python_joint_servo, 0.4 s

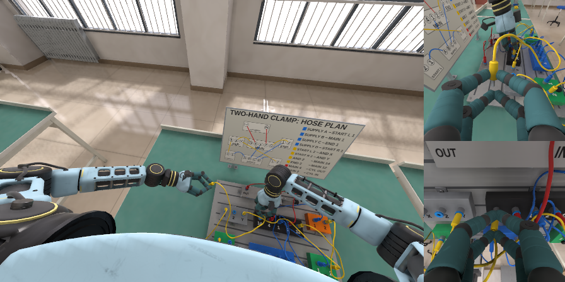R joints 30 46 -71 103 62 -86 144, 283 -183 93, -36 0 -93, 0 -100 0, 0, tips 19 -1 131, 19 7 133, -19 5 132, -19 -6 132. L joints 30 64 -82 111 144 -21 -21, 321 71 178, 13 -89 -44, -99 -14 0, 5, tips 18 9 130, 19 -12 131, -19 -4 130, -19 6 130. Torso joints 901. Base. Camera 125 14 780, 58 11 -81, 18 -98 0
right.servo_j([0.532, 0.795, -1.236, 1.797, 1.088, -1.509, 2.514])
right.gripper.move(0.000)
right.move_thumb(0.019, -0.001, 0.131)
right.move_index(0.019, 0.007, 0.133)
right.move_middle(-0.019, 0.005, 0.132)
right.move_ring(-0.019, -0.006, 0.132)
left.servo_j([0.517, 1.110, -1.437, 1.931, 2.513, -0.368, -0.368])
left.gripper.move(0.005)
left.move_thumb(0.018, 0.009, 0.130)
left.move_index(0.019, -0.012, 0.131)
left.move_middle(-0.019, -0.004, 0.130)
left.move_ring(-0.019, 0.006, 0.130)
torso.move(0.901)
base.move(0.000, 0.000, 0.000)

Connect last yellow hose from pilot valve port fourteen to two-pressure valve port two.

right.servo_j([0.526, 0.807, -1.234, 1.789, 1.088, -1.497, 2.497])
right.move_thumb(0.019, 0.028, 0.110)
right.move_index(0.019, -0.037, 0.095)
right.move_middle(-0.019, -0.036, 0.096)
right.move_ring(-0.019, 0.036, 0.095)
left.servo_j([0.518, 1.109, -1.438, 1.931, 2.512, -0.367, -0.367])
left.gripper.move(0.000)
left.move_thumb(0.018, -0.007, 0.122)
left.move_index(0.020, 0.016, 0.114)
left.move_middle(-0.019, 0.021, 0.115)
left.move_ring(-0.019, -0.019, 0.115)
